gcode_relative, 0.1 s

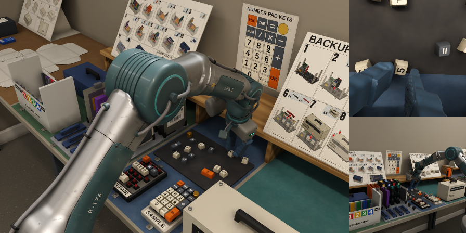R 718 172 33, 17 20 -96, 5 98 21, 21. Base. Camera 73 -344 699, 52 64 -57, 78 -63 0

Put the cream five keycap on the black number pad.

G91 G1 X0.3 Y-0.4 Z-4.7
